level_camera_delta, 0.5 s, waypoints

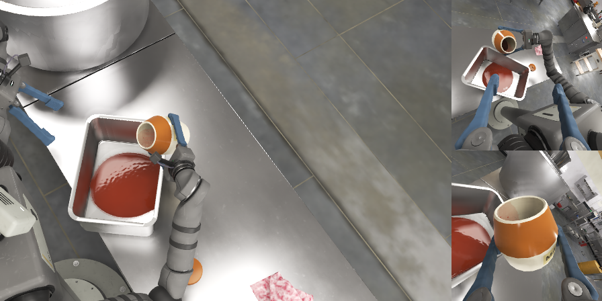R -67 1511 760, -35 41 84, 43 -73 53, 119. L -340 1301 682, 70 67 -25, 3 -39 -92, 124. Camera 1772, 7 90 43, 100 -8 0

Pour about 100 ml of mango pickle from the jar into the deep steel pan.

R560500480477501544490 L500500500
